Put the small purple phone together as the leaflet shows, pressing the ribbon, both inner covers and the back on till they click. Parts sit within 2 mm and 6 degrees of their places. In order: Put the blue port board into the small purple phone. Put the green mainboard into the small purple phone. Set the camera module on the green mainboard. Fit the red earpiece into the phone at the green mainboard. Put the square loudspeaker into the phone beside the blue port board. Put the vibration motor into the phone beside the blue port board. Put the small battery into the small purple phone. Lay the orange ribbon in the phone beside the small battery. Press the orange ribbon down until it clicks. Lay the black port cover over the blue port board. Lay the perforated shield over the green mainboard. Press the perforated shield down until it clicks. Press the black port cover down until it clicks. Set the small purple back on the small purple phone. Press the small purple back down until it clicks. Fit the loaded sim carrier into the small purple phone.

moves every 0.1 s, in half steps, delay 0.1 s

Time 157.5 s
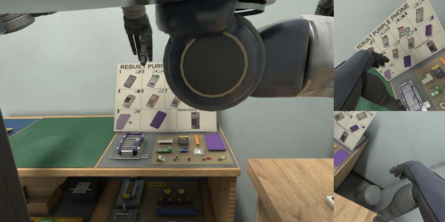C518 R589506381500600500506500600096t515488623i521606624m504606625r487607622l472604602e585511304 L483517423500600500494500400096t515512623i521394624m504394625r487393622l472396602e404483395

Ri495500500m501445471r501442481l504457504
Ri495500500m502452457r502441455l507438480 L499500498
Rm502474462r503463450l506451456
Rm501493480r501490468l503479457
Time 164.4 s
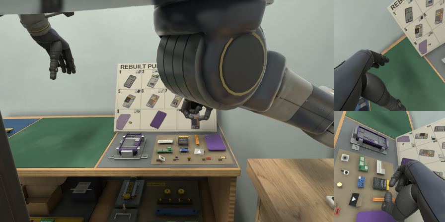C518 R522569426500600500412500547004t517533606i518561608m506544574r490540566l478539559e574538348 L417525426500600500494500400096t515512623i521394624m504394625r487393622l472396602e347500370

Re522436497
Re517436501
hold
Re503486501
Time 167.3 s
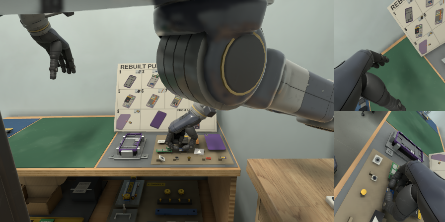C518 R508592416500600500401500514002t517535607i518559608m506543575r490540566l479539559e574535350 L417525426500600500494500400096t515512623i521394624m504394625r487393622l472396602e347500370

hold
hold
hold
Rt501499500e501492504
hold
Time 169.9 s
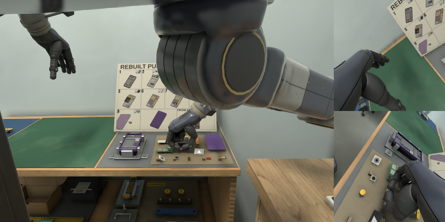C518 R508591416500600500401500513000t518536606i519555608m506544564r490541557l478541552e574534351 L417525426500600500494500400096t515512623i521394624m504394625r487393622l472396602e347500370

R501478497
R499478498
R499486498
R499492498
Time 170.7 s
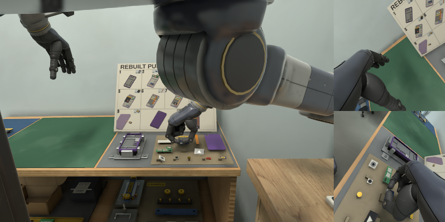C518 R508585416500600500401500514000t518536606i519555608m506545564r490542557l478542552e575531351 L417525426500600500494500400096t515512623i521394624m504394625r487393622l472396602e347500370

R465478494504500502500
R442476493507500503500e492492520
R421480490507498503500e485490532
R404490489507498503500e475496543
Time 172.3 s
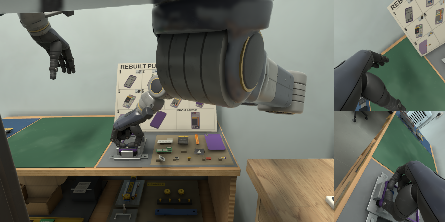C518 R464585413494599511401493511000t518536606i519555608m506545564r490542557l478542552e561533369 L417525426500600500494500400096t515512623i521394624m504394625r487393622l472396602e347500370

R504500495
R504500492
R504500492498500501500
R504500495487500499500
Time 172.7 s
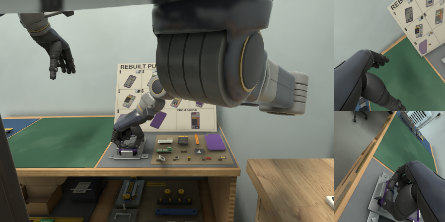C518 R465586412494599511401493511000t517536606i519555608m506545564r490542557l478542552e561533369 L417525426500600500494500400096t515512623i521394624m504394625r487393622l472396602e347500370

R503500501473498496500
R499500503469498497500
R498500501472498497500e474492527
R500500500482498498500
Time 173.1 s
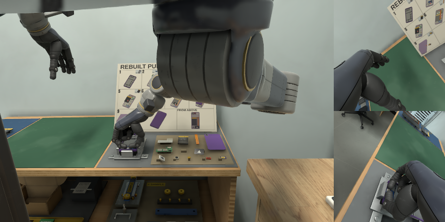C518 R465586411496600492401497511000t517536606i519555608m506545564r490542557l478542552e558533372 L417525426500600500494500400096t515512623i521394624m504394625r487393622l472396602e347500370

hold
R501498497
hold
Rt501503499r500501500
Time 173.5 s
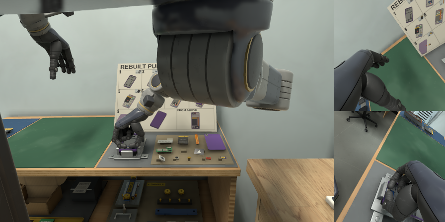C518 R465586411497599486401498511000t517536606i519555608m506545564r490542557l478542552e556532374 L417525426500600500494500400096t515512623i521394624m504394625r487393622l472396602e347500370

Rt500501500i500499500
Rt500499500i500501500r500499500
Rt500498500i500502500r500499500
hold
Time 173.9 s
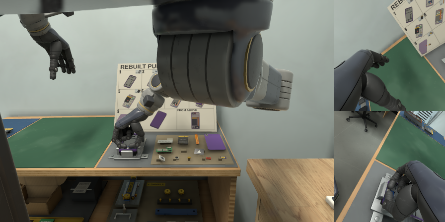C518 R465586411497599486401498511000t517536606i519555608m506545564r490542557l478542551e556532374 L417525426500600500494500400096t515512623i521394624m504394625r487393622l472396602e347500370

Rt500499500i499503500m500499503r500500502l500499502
Rm500500506r500498503l501498503
Rm500500506r500499506l501498504
Ri500501500m500500503r500500504l501498503
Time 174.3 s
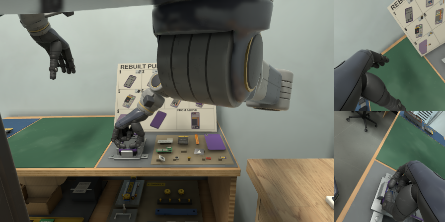C518 R465586411497599486401498511002t517534606i518559608m507544568r490540559l478540554e556532374 L417525426500600500494500400096t515512623i521394624m504394625r487393622l472396602e347500370

Rm500500502r500499503l501499503
Rm500500502r500500502l500500502
R501496497r500500502l500500502
R501490497m500500502r500500502
R502486499m500500502r500500502l501500502
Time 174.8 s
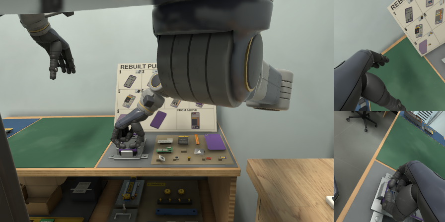C518 R465586411497599486401498511002t517534606i518560608m507544572r490540564l478539558e556532374 L417525426500600500494500400096t515512623i521394624m504394625r487393622l472396602e347500370

R504484499500502500500
R514480503503514501500m500500502
R524476508506524498500
R539482515508528497500
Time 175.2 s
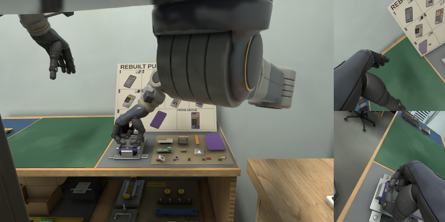C518 R466582412496599487401498515002t517534606i518560608m507544574r490540566l479539560e558530373 L417525426500600500494500400096t515512623i521394624m504394625r487393622l472396602e347500370

R548490521508530497500e534482472
R553494525505530497500e533484471
R554496524505530497500e529488471
R552494523507530496500e529486471
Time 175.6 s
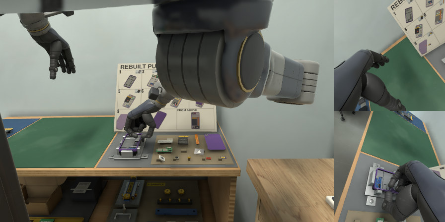C518 R476580417496600493407499537002t517534606i518560608m507544574r490540566l479539560e565527367 L417525426500600500494500400096t515512623i521394624m504394625r487393622l472396602e347499370

R550494522507530496500e523480477
R543496517505528497500
R533496514504528495500
R521498510504520495500
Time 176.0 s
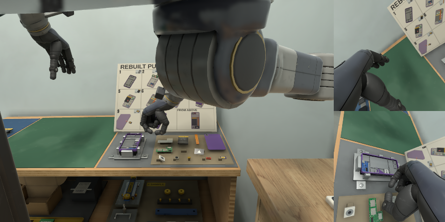C518 R487579422498600498418499557002t517534606i518560608m507544574r490540566l479539560e571523361 L417525426500600500494500400096t515512623i521394624m504394625r487393622l472396602e347500370

R511498505503512498500
R504498499502506499500
hold
L501500497
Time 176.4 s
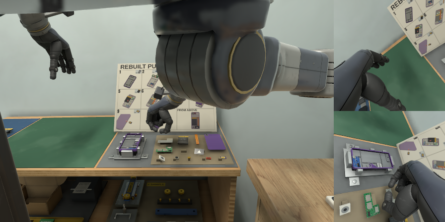C518 R490579424500600500425500566002t517534606i518560608m507544574r490540566l479539560e572521360 L417525426500600500494500400096t515512623i521394624m504394625r487393622l472396602e347500370

hold
hold
Rt512506503i499505503m499500502r500500501
Rt534521500i497536511m498511532r500500517l500499504
Rt544537489i501564503m496555551r496527548l496507528
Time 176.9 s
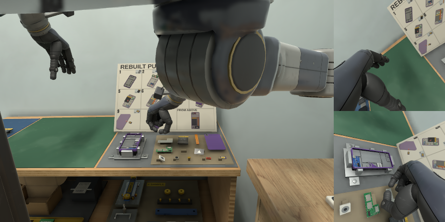C518 R491579424500600500425500566001t525537608i518563610m506543577r490540567l479539560e572521360 L417525426500600500494500400096t515512623i521394624m504394625r487393622l472396602e347500370

Rt534549475i507566489m497599528r492579546l488541544
Rt508550468i508546479m500596493r493598514l476574525
Rt493535475i508521485r497575483l482572498
Rt486518487i504505496m502511492r501523488l496543483
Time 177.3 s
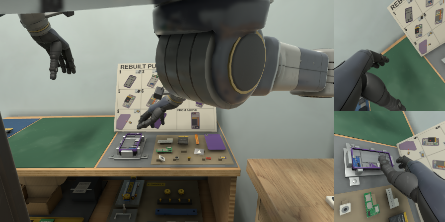C518 R491579424500600500425500566032t567593581i523638602m503644611r482625613l460594603e572521360 L417525426500600500494500400096t515512623i521394624m504394625r487393622l472396602e347500370

Rt492503500i499489511m500492506r501503497l501511493
Rt496487509i491461525m499456520r501479512l502496503
Rt492472513i491430525m500413502r503430509l507460515
Rt482460509i495423512m502410465r506408474l515428495
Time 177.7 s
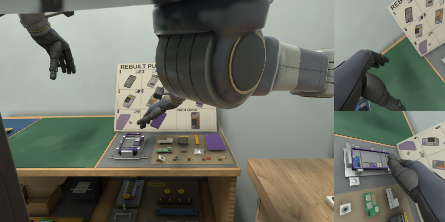C518 R491579424500600500425500566007t554596582i519615619m504620623r484624613l460613594e572521360 L417525426500600500494500400096t515512623i521394624m504394625r487393622l472396602e347500370

Rt470455496i500450501m503443454r506432449l516433467
Rt477470495i501479497m502483469l504463458
Rt487483495i500497499l505492473
Rt494496498i500496499m500499494r500500495l503500491
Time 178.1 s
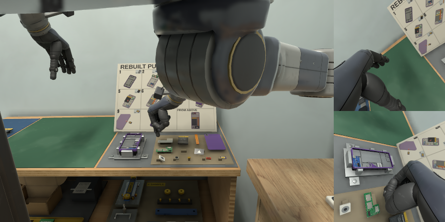C518 R491579424500600500425500566000t526548582i517553626m506544580r490540569l476538565e572521360 L417525426500600500494500400096t515512623i521394624m504394625r487393622l472396602e347500370

R498500497500502500500t498498499m500500495l502500497
R487502492500508500500t498498499i500497499m500500496
R475502483500516500500
R459502474500520500500t498499500
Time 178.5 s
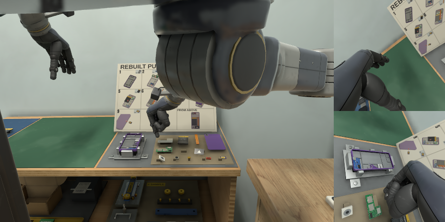C518 R489579423500600500428500569000t522545580i517548625m506544575r490540566l478539560e572521360 L417525426500600500494500400096t515512623i521394624m504394625r487393622l472396602e347500370

R445504467499522498500
R436504461499524498500e463512542
R436502461500526500500e458518542
R446502469501524502500e458520538
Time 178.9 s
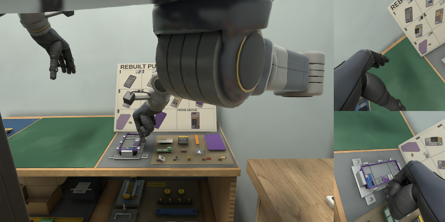C518 R476580416501600499441501581000t521544580i517548625m506544574r490540566l478539560e567523367 L417525426500600500494500400096t515512623i521394624m504394625r487393622l472396602e347500370

R460504476501522502500
R477504484500516500500
R490504492500508500500
R498506497
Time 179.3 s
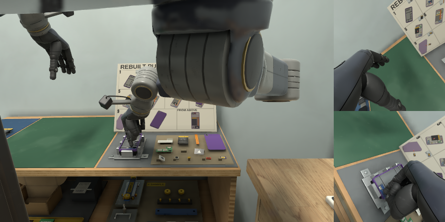C518 R469581412500600500453500588000t521544580i517548625m506544574r490540566l478539560e559527373 L417525426500600500494500400096t515512623i521394624m504394625r487393622l472396602e347500370

R501508497
R502506499
hold
R502504499i500499500
R501504502
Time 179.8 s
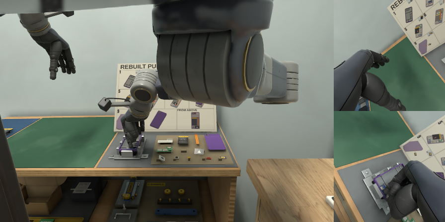C518 R468582412500600500453500589000t521544580i517547624m506544574r490540566l478539560e559528373 L417525426500600500494500400096t515512623i521394624m504394625r487393622l472396602e347500370

R501504502
R499504503i500502501
R499504503
R501504502
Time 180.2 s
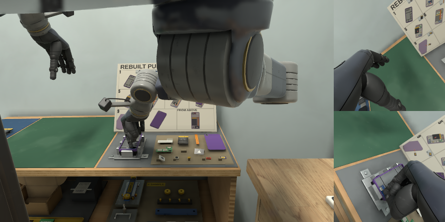C518 R468582413500600500454500589000t521544580i518546624m506544574r490540566l478539560e558528373 L417525426500600500494500400096t515512623i521394624m504394625r487393622l472396602e347500370

R500504500
R500504500
R500504500
Ri499502500
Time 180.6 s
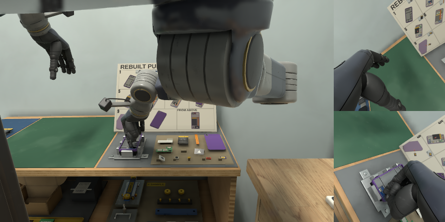C518 R468583414500600500454500589000t521544580i518548624m506544574r490540566l478539560e558529374 L417525426500600500494500400096t515512623i521394624m504394625r487393622l472396602e347500370

R502504496
R501502494i499500500
R501498494i499501501
R502492496i500499500
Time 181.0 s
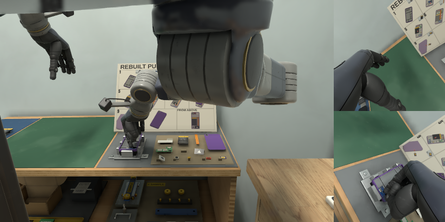C518 R468583413500600500454500589000t521544580i517549625m506544574r490540566l478539560e558529374 L417525426500600500494500400096t515512623i521394624m504394625r487393622l472396602e347500370

R503484498i500499500
R507480500500502500500
R522480504500508500500 L501498497
R540482507500516500500e523484485
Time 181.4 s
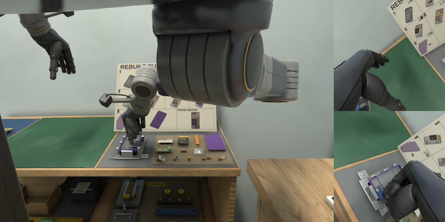C518 R469580414500600500455500589000t521544580i517548625m506544574r490540566l478539560e559527373 L417525426500600500494500400096t515512623i521394624m504394625r487393622l472396602e347500370

R558490512500518500500
R568500515500518500500
R562504514500520500500
R550502510500518500500
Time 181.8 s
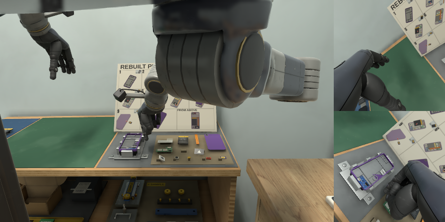C518 R482578417500600500468500595000t521544580i517548625m506544574r490540566l478539560e565526367 L417525426500600500494500400096t515512623i521394624m504394625r487393622l472396602e347500370

R532500505500512500500
R516500502502508499500
R506500501
R502500499
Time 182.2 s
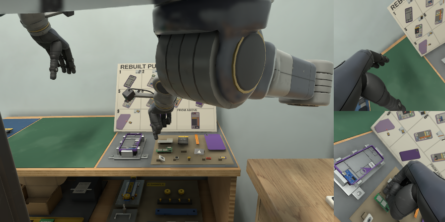C518 R489579418500600500476500597000t521544580i517548625m506544574r490540566l478539560e569527363 L417525426500600500494500400096t515512623i521394624m504394625r487393622l472396602e347500370

hold
hold
R494498494500488500500e501488502
R487500492500476500500
R482500488500470500500
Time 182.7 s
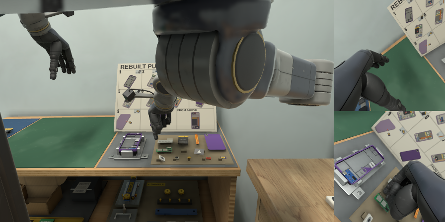C518 R488579418500600500473500596000t521544580i517548625m506544574r490540566l478539560e569526363 L417525426500600500494500400096t515512623i521394624m504394625r487393622l472396602e347500370

R476500485500466500500
R472500483500466500500
R469500482500466500500
R469498482500464500500e496480512
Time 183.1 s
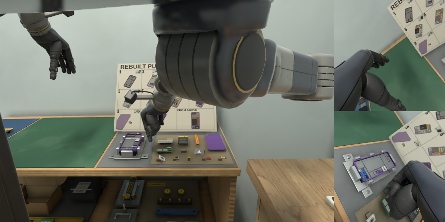C518 R483579415500600500450500586000t521544580i517548625m506544574r490540566l478539560e569524363 L417525426500600500494500400096t515512623i521394624m504394625r487393622l472396602e347500370

R469498482501464502500
R469500482499466503500
R469502482498466501500
R469502482500466500500
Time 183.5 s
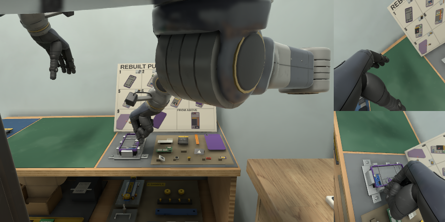C518 R476579412500600500428500570000t521544580i517548625m506544574r490540566l478539560e568521366 L417525426500600500494500400096t515512623i521394624m504394625r487393622l472396602e347500370

R471504481500466500500
R476504485500464500500e488496515
R483504489501466502500e491496511
R490502492500478500500e493504507
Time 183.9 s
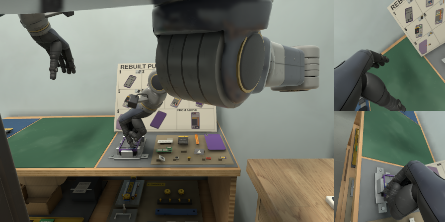C518 R469580408500600500412500548000t521544580i517548625m506544574r490540566l478539560e565520369 L417525426500600500494500400096t515512623i521394624m504394625r487393622l472396602e347500370

R497502495500490500500e495506503
R501504497
R501506497
R501506497
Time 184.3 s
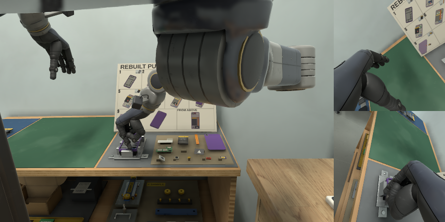C518 R468581408500600500408500538000t521544580i517548625m506544574r490540566l478539560e564520370 L417525426500600500494500400096t515512623i521394624m504394625r487393622l472396602e347500370

R500504500
R501502502
R499498503
R501498504
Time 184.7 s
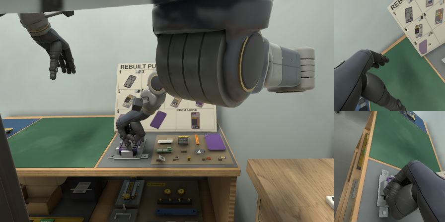C518 R468582408500600500408500538000t521544580i517548625m506544574r490540566l478539560e564521370 L417525426500600500494500400096t515512623i521394624m504394625r487393622l472396602e347500370

R501498504
R499498503
R501500502
R502500503
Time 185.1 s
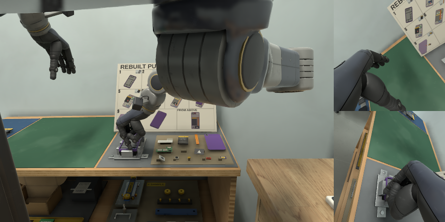C518 R468582409500600500408500538000t521544580i517548625m506544574r490540566l478539560e564521371 L417525426500600500494500400096t515512623i521394624m504394625r487393622l472396602e347500370

R501500504
R499500503
R501500502i500499500
R501500504
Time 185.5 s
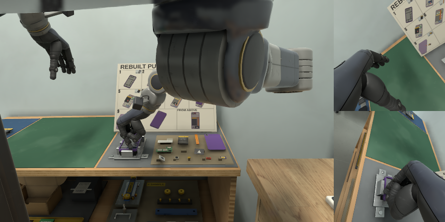C518 R468582410500600500408500538000t521544580i517548624m506544574r490540566l478539560e563521371 L417525426500600500494500400096t515512623i521394624m504394625r487393622l472396602e347500370

R501502504i500501500
R501504504
R502504503i500502501
R502506503
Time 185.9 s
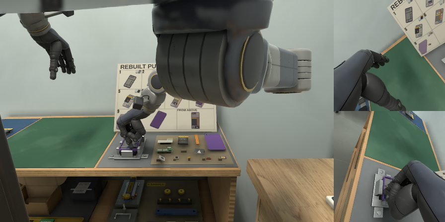C518 R468582412500600500408500538000t521544580i518545623m506544574r490540566l478539560e563522371 L417525426500600500494500400096t515512623i521394624m504394625r487393622l472396602e347500370

R501504502
R500502500i499502501
hold
R501496497i499502501
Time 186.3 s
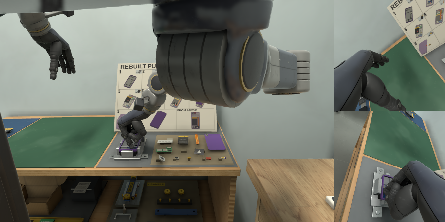C518 R468583413500600500408500538000t521544581i518547624m506544574r490540566l478539560e563522371 L417525426500600500494500400096t515512623i521394624m504394625r487393622l472396602e347500370

R501490497
R501490497
R501492497i500501500
R502490499i500501500
